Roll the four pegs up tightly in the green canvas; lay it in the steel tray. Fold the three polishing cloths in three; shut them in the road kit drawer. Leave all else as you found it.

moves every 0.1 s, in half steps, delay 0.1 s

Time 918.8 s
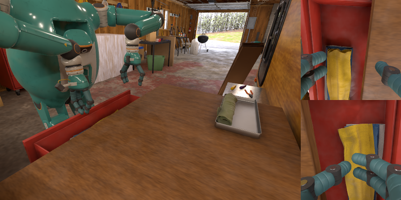C524 R437576393516598490415519549001t500492643i512509645m488510645e403494333 L479563451500600500587500451070t500544645i512457646m488458647e507488519

L517494512
hold
hold
hold
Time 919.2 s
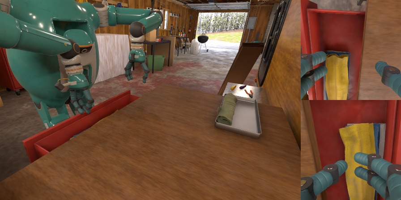C524 R437576394517598489415520548010t500486645i512513647m488513646e404494333 L483561454499600500587500451070t500544645i512457646m488458647e506486523

B496500500
B484500500
B468500500
B455500500
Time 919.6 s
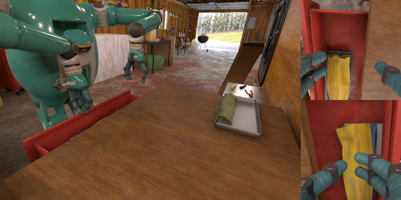C524 R435576395517598489415520549010t500486645i512513647m488513646e401494335 L481561455499600500587501451070t500544645i512457646m488458647e503486525

B450500500
B452500501
B462500501
B477500500
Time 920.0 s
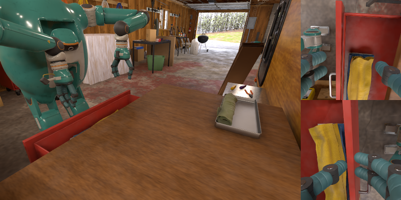C524 R415576407517598489415521548010t500486645i512513647m488513646e384494345 L461560468500600500587500451070t500544645i512457646m488458647e486486536

hold
hold
hold
hold
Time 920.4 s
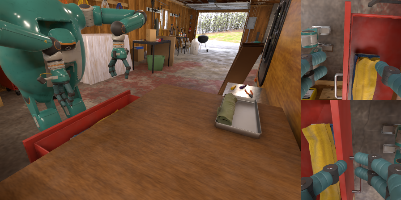C524 R413576409517598489415520548010t500486645i512513647m488513646e379494349 L458561469500600500587500451070t500544645i512457646m488458647e481486539

hold
hold
hold
hold
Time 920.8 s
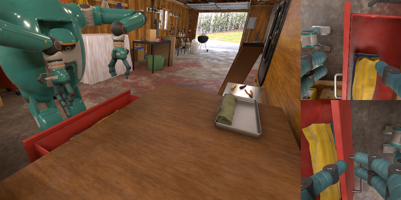C524 R412576409517598489415520548010t500486645i512513647m488513646e379494348 L458561469500600500587500451070t500544645i512457646m488458647e481486539

hold
L500500500
R498502501499500498500t500505500i500495500m500495500 L500500500
R496510501494500492500
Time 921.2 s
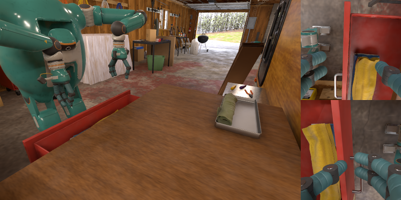C524 R413576409517598489415520548010t500486645i512513647m488513646e379494349 L458561469500600500587500451070t500544645i512457646m488458647e481486539

R492518503489500486500t500505500i500495500m500495500
R489524506487500480500t500505500i500495500m500495500
R488530507486500475500t500502499i500498499m500499499
R489536506482500473500t500510496i500492497m500492497
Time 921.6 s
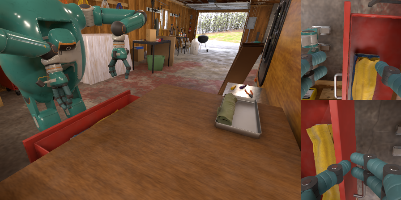C524 R411580409529594481418534546000t500493645i512507647m488507647e381500350 L458561469500600500587500451070t500544645i512457646m488458647e481486539

R492540506482500473500t500519490i500485493m500485493
R494540505485500474500t500526484i500479489m500479489
R494544502485500474500t500519488i500484492m500484492
R497552500483500475500t500513493i500489495m500489495
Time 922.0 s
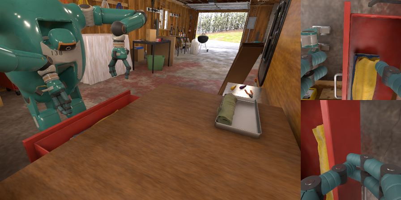C524 R410589410546584470427555541000t500499643i512502645m488502645e382515356 L458561469500600500587500451070t500544645i512457646m488458647e481486539

R499556498485500477500t500506497i500495498m500495498
R499552498486500478500t500499500i500499500m500499500
R503546498487498480500t500497501i500502501m500502501
R513538490488498481500t500498500
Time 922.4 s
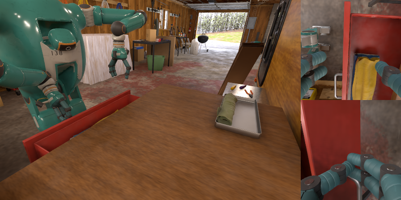C524 R410600410560570461438571534000t500496644i512503646m488503646e381529363 L458561469500600500587500451070t500544645i512457646m488458647e481486539

R519526488492500486500i500501500
R512512493495500494500
hold
R499500498500500500500
